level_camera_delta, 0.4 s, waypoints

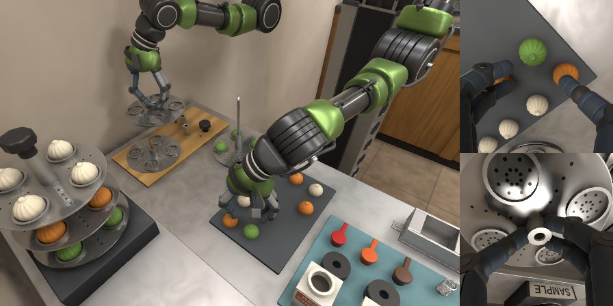R -223 405 621, 7 96 -27, 99 -9 -9, 12, tips 0 -15 143, 12 16 145, -12 14 145. L 27 508 329, 0 100 1, -100 0 3, 47, tips 0 32 146, 12 -31 147, -12 -31 147. Base. Camera 575, -2 70 72, 100 3 0

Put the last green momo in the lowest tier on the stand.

R500498501500500499488t500516493i500488495m500488495 L504505483499494499501t500500500i500501500m500500500 B501500500
